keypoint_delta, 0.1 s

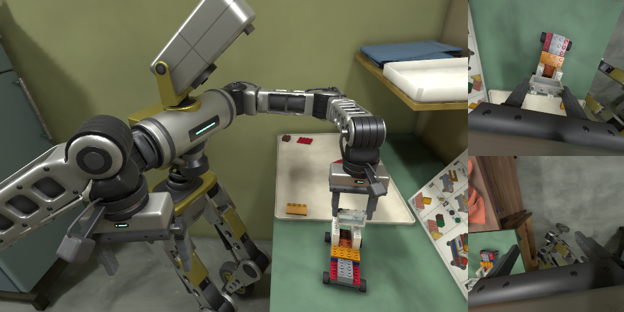R -169 339 270, 0 100 0, -100 0 2, 110. L 230 454 467, 0 100 1, -97 0 25, 62. Base. Camera 609, -5 51 86, 99 10 0

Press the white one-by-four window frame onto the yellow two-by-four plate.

R500500500 L486512466509500498488500498
